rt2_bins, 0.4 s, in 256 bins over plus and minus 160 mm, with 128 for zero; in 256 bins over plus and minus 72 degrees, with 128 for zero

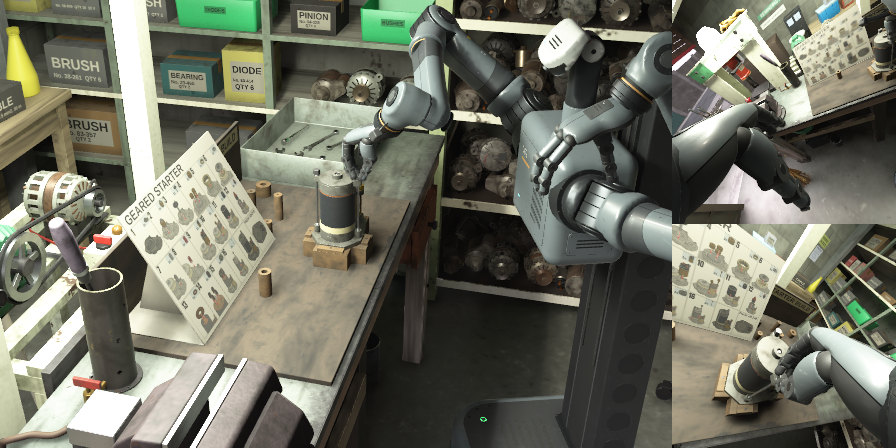R 493 -74 1024, 3 -3 -100, 67 -74 5, 3, tips 15 37 122, 24 55 123, 6 59 125, -14 43 56. L 208 422 1249, 0 1 -100, -100 0 0, 96, tips 17 13 122, 29 -106 123, 6 -107 125, -18 -107 121. Base. Camera 676 1584 1848, -7 -87 -49, -100 8 -1

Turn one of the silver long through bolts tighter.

0 129 128 128 128 128 79 255 128 128 128 128 128 128 128 128 128 128 128 128 128 128 128 128 128 128 0 128 128 128 128 128 128 128 128 128 128 128 128 128 128 128
